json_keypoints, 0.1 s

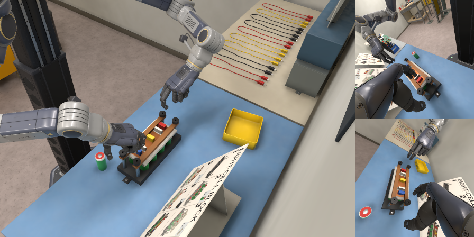R 440 -152 185, 0 0 -100, 41 91 0, 72, tips 15 3 124, 24 88 126, 6 92 125, -10 40 66, -21 39 60. L 442 119 185, 0 0 -100, 34 94 0, 72, tips 15 -3 124, 24 -88 126, 6 -91 125, -10 -40 66, -21 -39 60. Base. Camera 830 -519 889, -34 59 -73, 83 55 5
{"right": {"points": [440.0, -151.5, 304.6, 420.8, -193.7, 184.7, 458.3, -109.6, 184.4], "thumb": [15.2, 2.6, 124.2], "index": [24.0, 88.0, 125.6], "middle": [6.1, 91.5, 125.3], "ring": [-10.0, 40.1, 66.4], "little": [-21.2, 39.0, 59.8]}, "left": {"points": [441.7, 119.2, 305.5, 457.4, 162.7, 185.5, 425.6, 76.3, 185.4], "thumb": [15.3, -2.6, 124.2], "index": [24.0, -88.0, 125.6], "middle": [5.9, -91.4, 125.3], "ring": [-10.2, -40.0, 66.0], "little": [-21.1, -39.0, 59.7]}, "base": [0.0, 0.0, 0.000]}

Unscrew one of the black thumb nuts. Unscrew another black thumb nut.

{"right": {"points": [443.0, -147.9, 302.4, 420.1, -175.2, 182.6, 464.4, -120.6, 182.3], "thumb": [15.2, 15.7, 124.3], "index": [23.9, 76.8, 125.6], "middle": [6.1, 79.4, 125.3], "ring": [-10.1, 40.2, 66.7], "little": [-20.9, 39.1, 59.8]}, "left": {"points": [444.8, 116.3, 303.5, 463.6, 145.9, 183.5, 425.5, 86.9, 183.6], "thumb": [15.3, -15.7, 124.3], "index": [23.9, -76.8, 125.6], "middle": [5.9, -79.3, 125.3], "ring": [-10.2, -40.1, 65.7], "little": [-20.8, -39.0, 59.8]}, "base": [-0.2, 0.2, 0.000]}
